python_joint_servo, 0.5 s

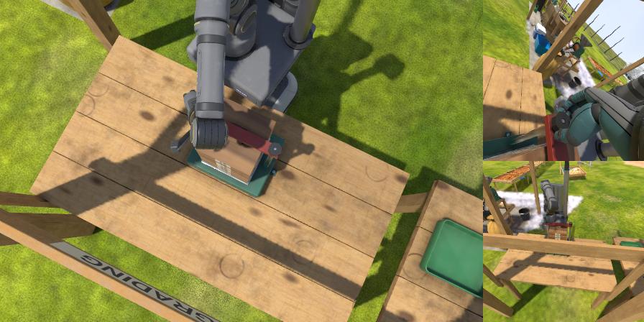R joints 3 11 35 95 -20 110 159, 348 89 349, 1 -1 -100, -58 -81 0, 23, tips 2 21 103, 18 55 105, 4 59 105. Torso joints 528. Base. Camera 501 324 1276, -13 -7 -99, -58 82 1
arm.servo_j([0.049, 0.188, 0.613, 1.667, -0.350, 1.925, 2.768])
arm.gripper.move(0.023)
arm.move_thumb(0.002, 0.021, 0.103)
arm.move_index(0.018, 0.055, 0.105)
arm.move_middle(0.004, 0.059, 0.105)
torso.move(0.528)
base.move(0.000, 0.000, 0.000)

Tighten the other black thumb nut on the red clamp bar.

arm.servo_j([0.050, 0.187, 0.612, 1.666, -0.341, 1.927, 2.777])
arm.gripper.move(0.035)
arm.move_thumb(0.005, 0.013, 0.103)
arm.move_index(0.021, 0.064, 0.105)
arm.move_middle(0.004, 0.067, 0.105)
